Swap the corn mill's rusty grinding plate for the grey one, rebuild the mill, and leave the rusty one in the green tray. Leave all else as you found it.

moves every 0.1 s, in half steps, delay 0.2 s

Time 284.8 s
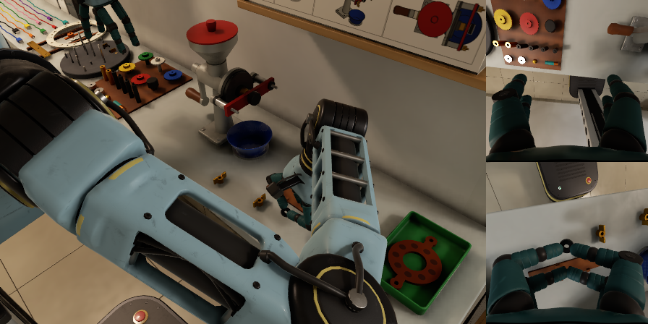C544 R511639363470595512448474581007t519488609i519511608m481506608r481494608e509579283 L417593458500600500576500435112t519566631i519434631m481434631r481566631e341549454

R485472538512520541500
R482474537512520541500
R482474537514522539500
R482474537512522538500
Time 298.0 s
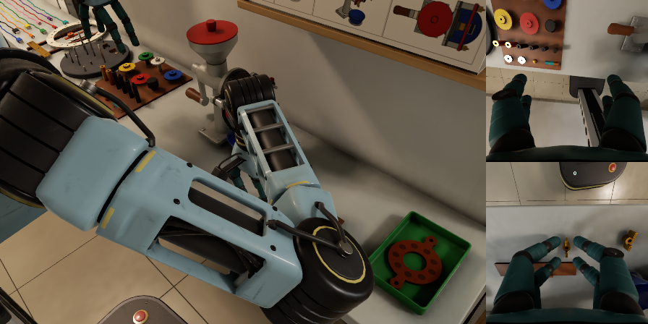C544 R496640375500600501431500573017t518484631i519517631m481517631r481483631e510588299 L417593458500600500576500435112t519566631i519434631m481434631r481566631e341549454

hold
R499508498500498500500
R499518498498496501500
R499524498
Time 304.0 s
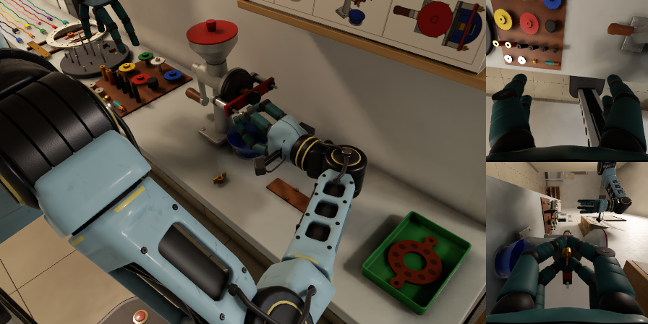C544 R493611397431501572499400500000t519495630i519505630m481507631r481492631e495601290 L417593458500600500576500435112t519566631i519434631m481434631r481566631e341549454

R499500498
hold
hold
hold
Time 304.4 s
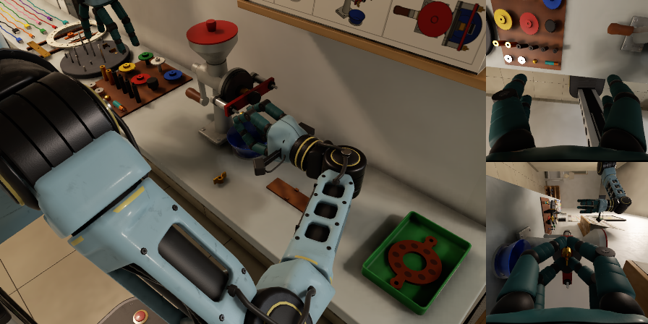C544 R493611397431501573500400500000t519495630i519505630m481507631r481492631e495601290 L417593458500600500576500435112t519566631i519434631m481434631r481566631e341549454

hold
hold
hold
hold
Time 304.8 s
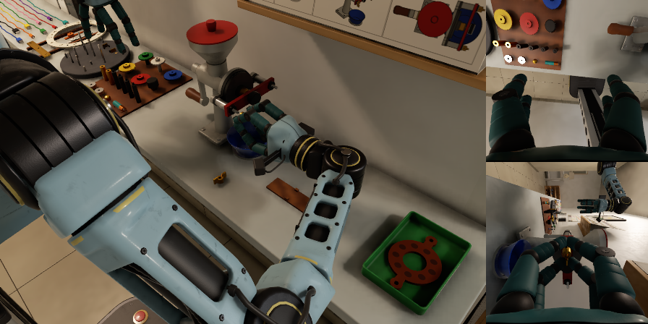C544 R493611397431501573499400500000t519495630i519505630m481507631r481492631e495601290 L417593458500600500576500435112t519566631i519434631m481434631r481566631e341549454

hold
R497498500501500502500
R494496502
R491496504
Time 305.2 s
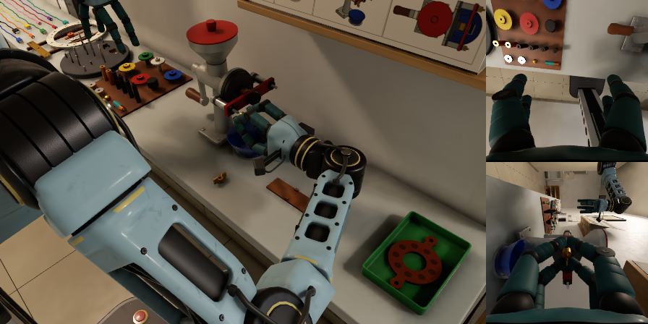C544 R493611397431501573499400500000t519495630i519505630m481507631r481492631e495601290 L417593458500600500576500435112t519566631i519434631m481434631r481566631e341549454

R492498506
R492498506
R492498506
R492498506
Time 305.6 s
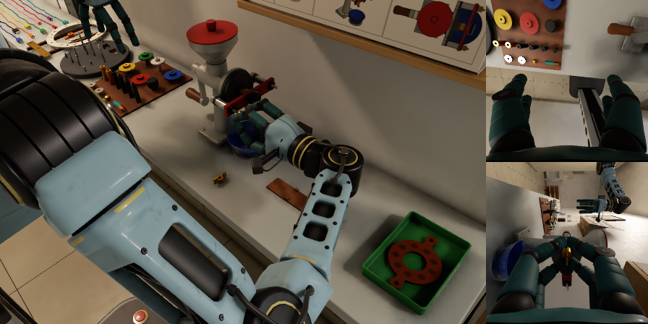C544 R492611397431500573500400500000t519495630i519505630m481507631r481492631e495601290 L417593458500600500576500435112t519566631i519434631m481434631r481566631e341549454

R492498506
R492500506
R492500506
R494498505
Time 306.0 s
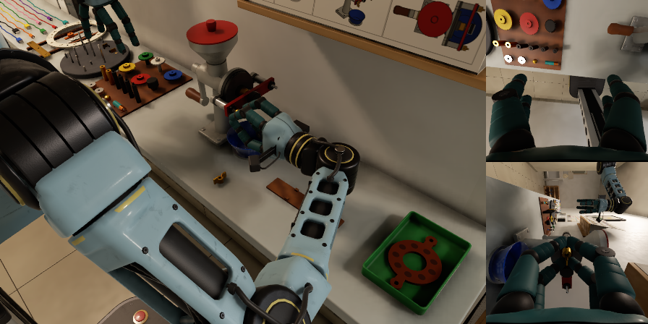C544 R490611399431500573500400500000t519495630i519505630m481507631r481492631e494601291 L417593458500600500576500435112t519566631i519434631m481434631r481566631e341549454

R492498503
R494498502
R495500504
R497500502
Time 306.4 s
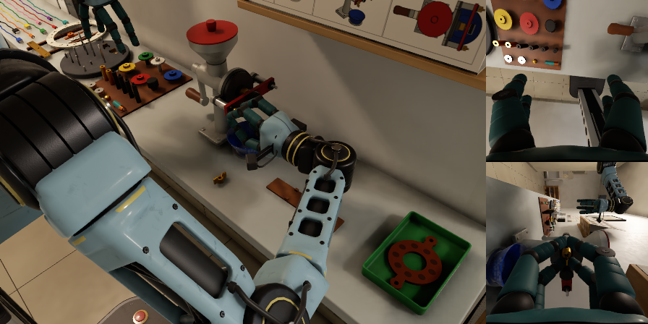C544 R489611400431500572500400500000t519495630i519505630m481507631r481492631e494602291 L417593458500600500576500435112t519566631i519434631m481434631r481566631e341549454

R495500504
hold
R498500501
hold
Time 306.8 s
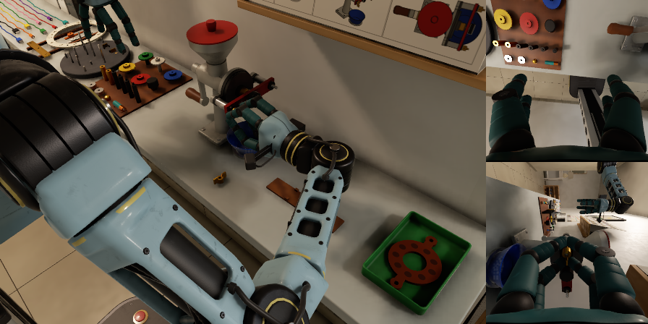C544 R489611400431500573500400500000t519495630i519505630m481507631r481492631e494602292 L417593457500600500576500435112t519566631i519434631m481434631r481566631e341549454

hold
hold
hold
Rt499509496
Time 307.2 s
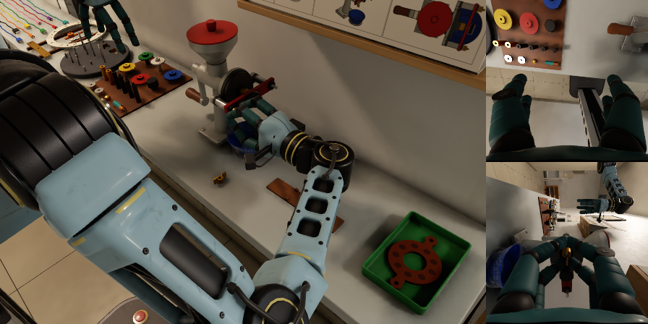C544 R489611400431500573500400500000t519495629i519505629m481507631r481492631e494602291 L417593458500600500576500435112t519566631i519434631m481434631r481566631e341549454

hold
hold
hold
R497500500
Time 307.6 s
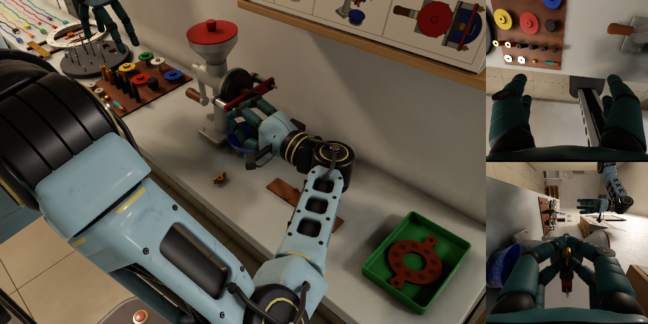C544 R489611400431500573500400500000t519495630i519506630m481507631r481492631e494602292 L417593458500600500576500435112t519566631i519434631m481434631r481566631e341549454

hold
hold
hold
hold
